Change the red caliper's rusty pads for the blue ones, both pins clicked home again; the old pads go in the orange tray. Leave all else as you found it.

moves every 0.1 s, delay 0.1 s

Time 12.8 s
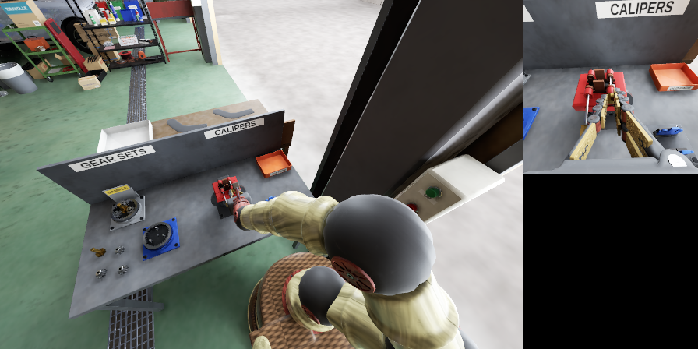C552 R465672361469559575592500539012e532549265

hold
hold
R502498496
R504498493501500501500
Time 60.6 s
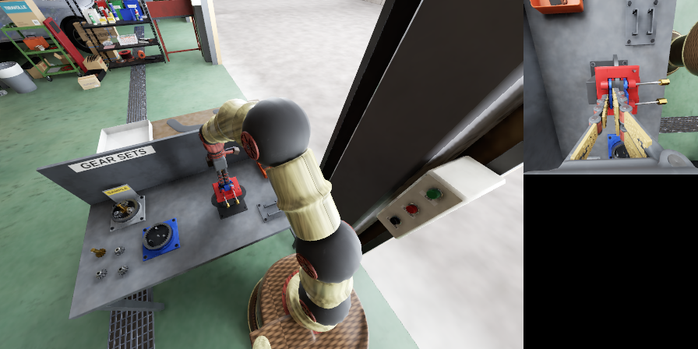C552 R452667375500600500539500408016e505541304

R502499500
hold
hold
hold
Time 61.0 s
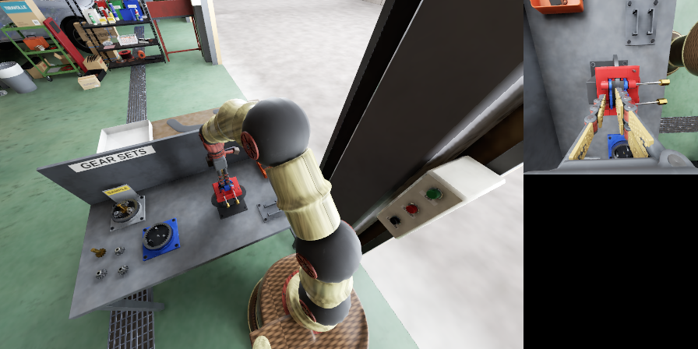C552 R453667375500600500539500408020e505541304

R501486498500500500506
R502475497501499500500
R504472494503496499500
R508480489506493498500
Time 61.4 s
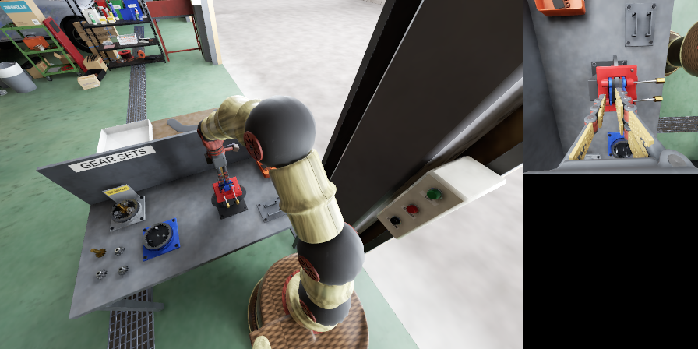C552 R453661375500600501540501408020e507540302

R510487486510489496500
R511492485512487495500
R511493484513485495500
R511493484513485495500
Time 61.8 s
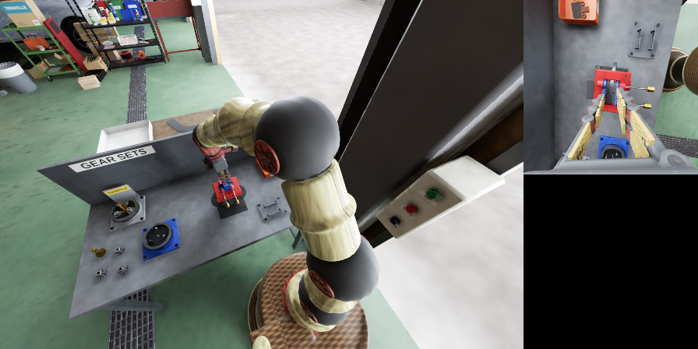C552 R456657370505599515554511417026e511534292

R511493484514485495500
R511493485514485495500
R511494484513485495500
R511494484513485495500
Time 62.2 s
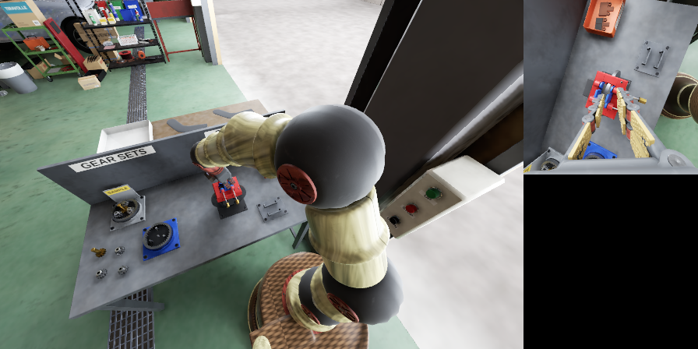C552 R460655364506593536572521434026e517530280

R511496484513485495500
R511497484513485495500
R511498483513486495500
R511500483513485495500
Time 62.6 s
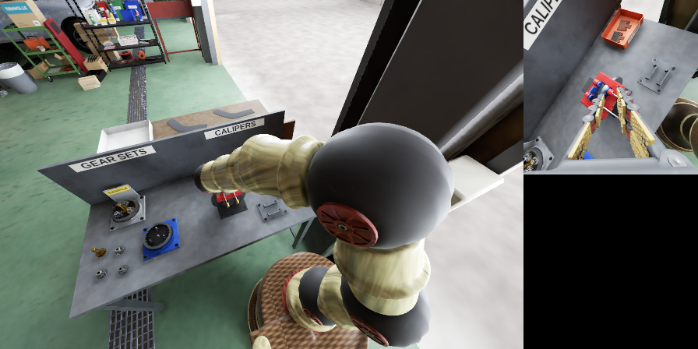C552 R464654357502584553586526455026e524529271

R511501484513484494500
R511503484511484494500
R510504485510484494500
R509506485509483494500
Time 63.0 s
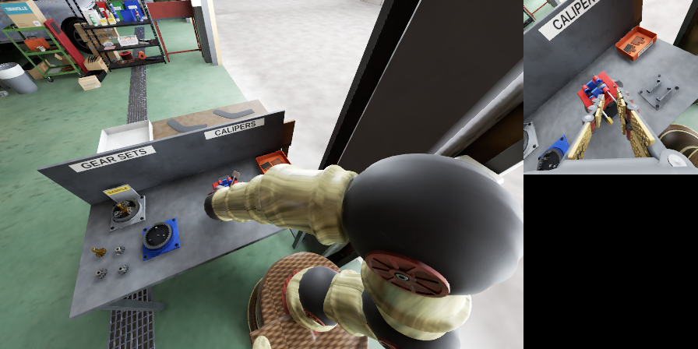C552 R468655350494573568596524483026e533531262

R509507485509482493500
R509507484509482493500
R509507485509483493500
R510508485509483494500
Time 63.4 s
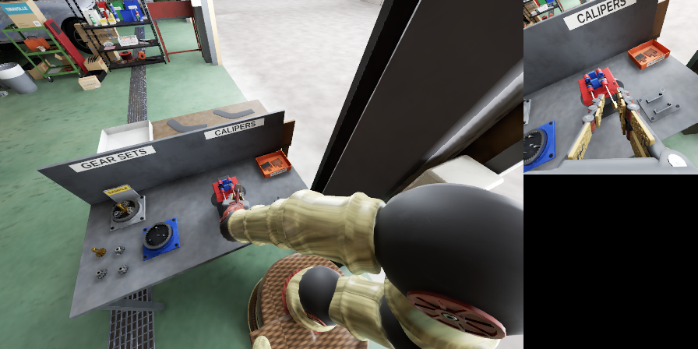C552 R471659345485565574599516507026e539534258

R509508485509483494500
R509508484508483494500
R509508485507485494500
R508509487506489496500
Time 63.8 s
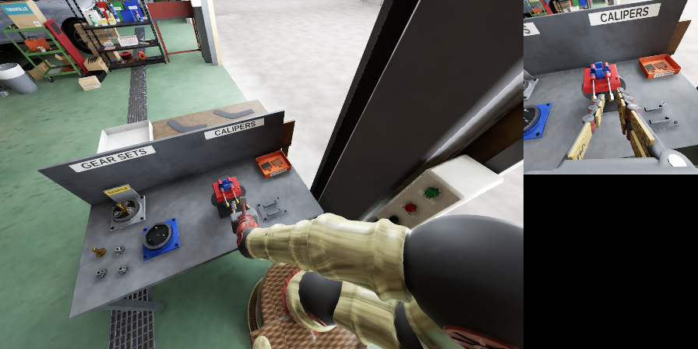C552 R474663338471557577594503534026e548541252

R505510495503494498500
R500510503
R499508507
R499505504
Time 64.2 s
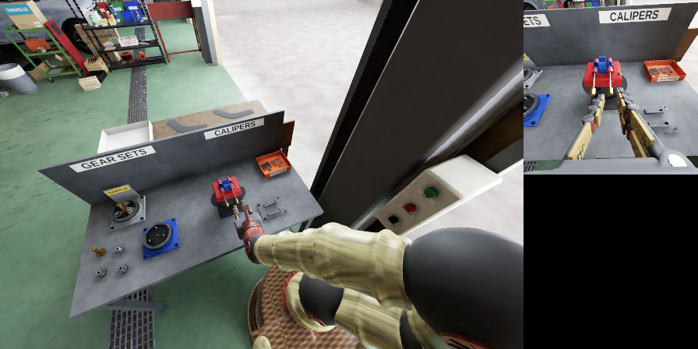C552 R474667338468556577592500539026e548544252

R501501502500500500500
R501499500
hold
hold
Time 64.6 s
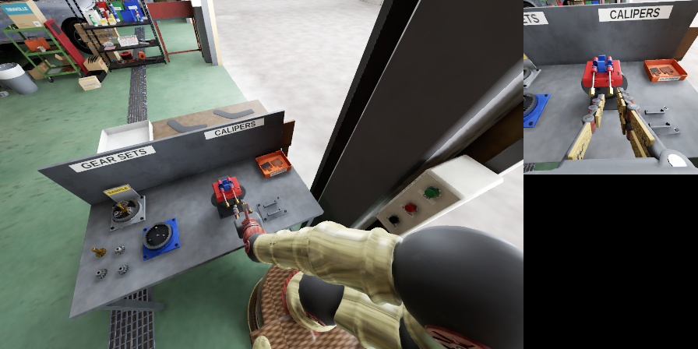C552 R474668339468556576592500539026e547545253

hold
hold
R499504505
R496508511
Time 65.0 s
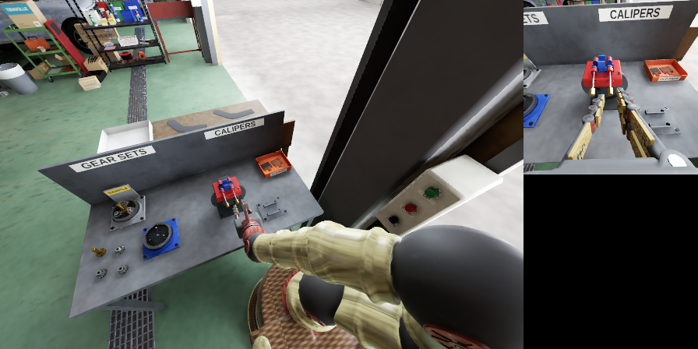C552 R474668339468556576592500539026e547545253

R494511514
R494509514
R496508512
R498506510
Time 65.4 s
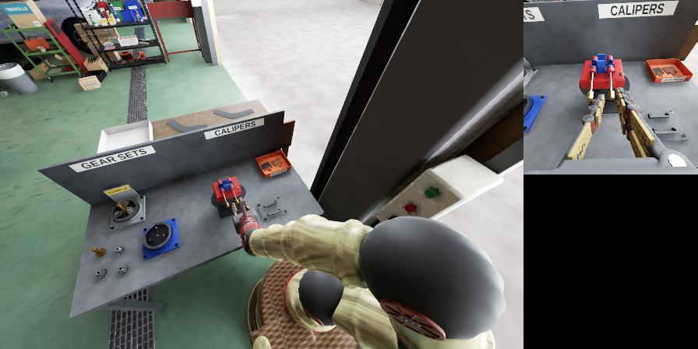C552 R471673345468556576592500539026e541548257

R499503505
hold
hold
R502498499500500500474
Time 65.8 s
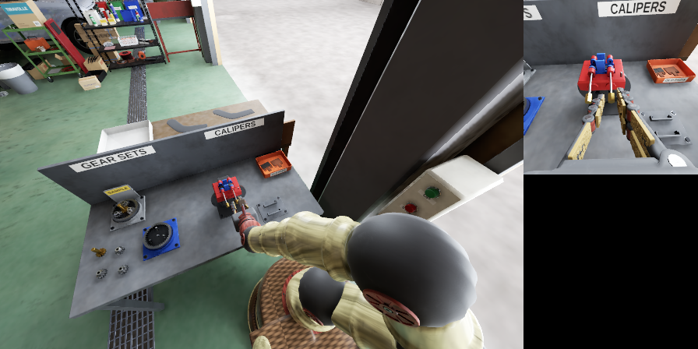C552 R470675347468556576592500539026e538550259

hold
hold
hold
hold
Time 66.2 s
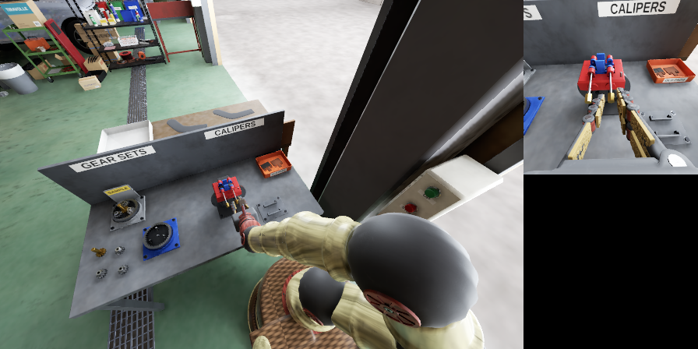C552 R470675347468556576592500539024e538549259

hold
hold
hold
hold
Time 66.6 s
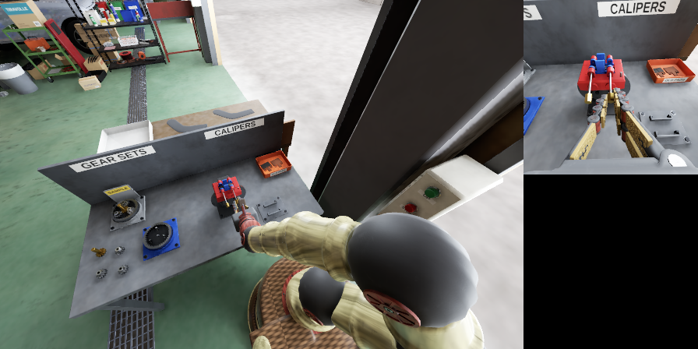C552 R470675347468556576592500539012e538549259

hold
hold
hold
R501496501498500499500
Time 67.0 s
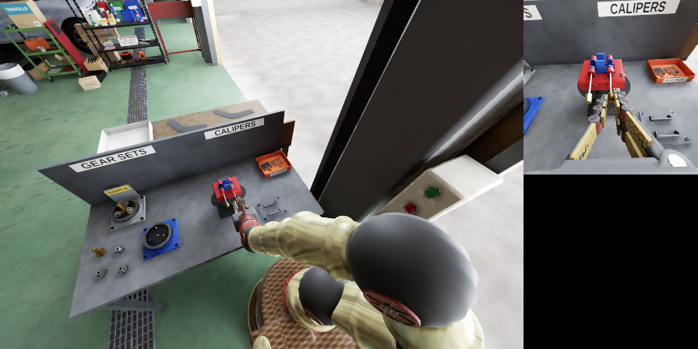C552 R470675347468556576592500539012e538549259

R500494503495500498500
R498492507493500497500
R496493510493500497500
R495494514495500498500
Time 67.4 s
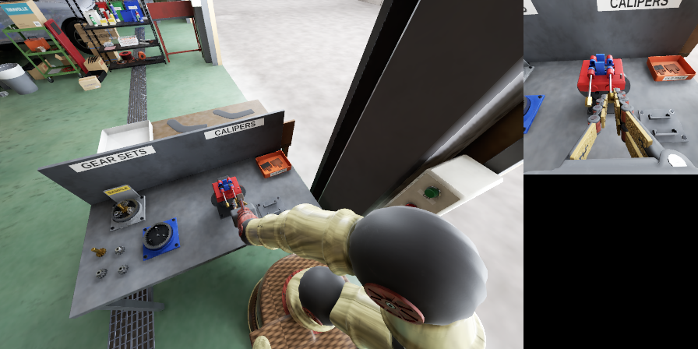C552 R470673349470562572592500539012e537546259

R494496516
R494497518
R492497521
R490497525
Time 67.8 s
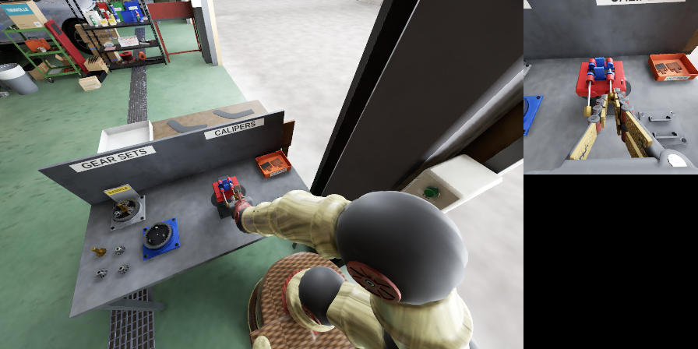C552 R467672355471566569592500539012e533544264

R489498527
R491498522
R494498517
R495498512
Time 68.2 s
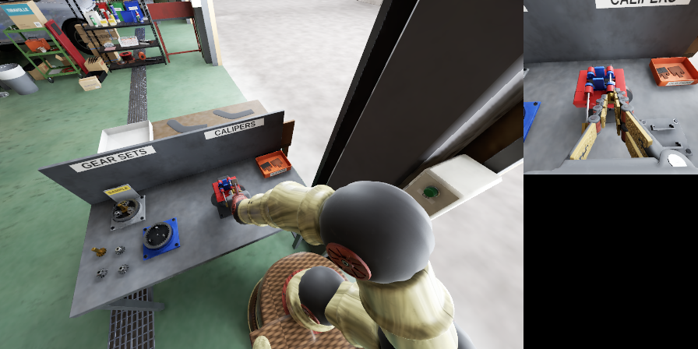C552 R464672362471566569592500539012e530545268

R496498510
hold
hold
R499498504
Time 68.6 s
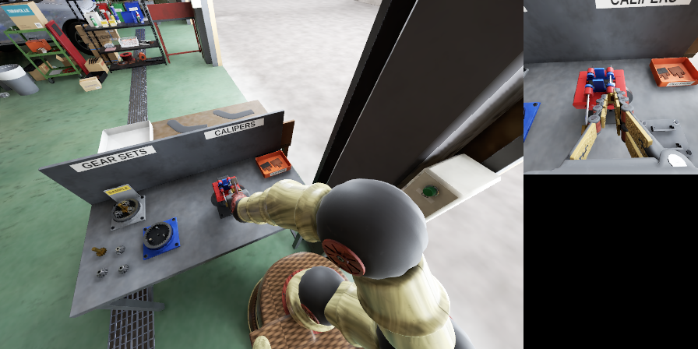C552 R464672363471566569592500539012e529546270

R501498499
R502498497
hold
hold
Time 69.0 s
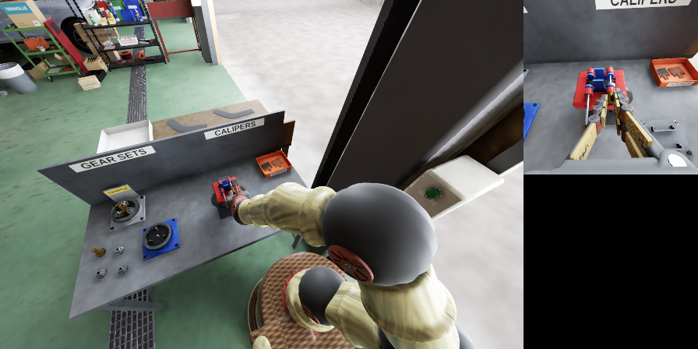C552 R465672361471565570592500539012e531545266

hold
hold
R502498498501500501514
hold
R502498498500500500500
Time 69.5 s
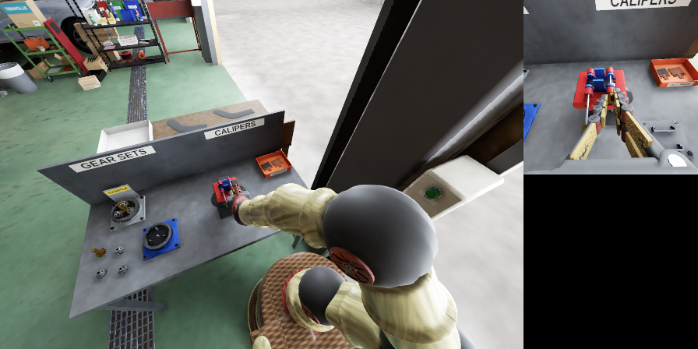C552 R465672361470565570592500539012e531546266

hold
R501498499
hold
hold
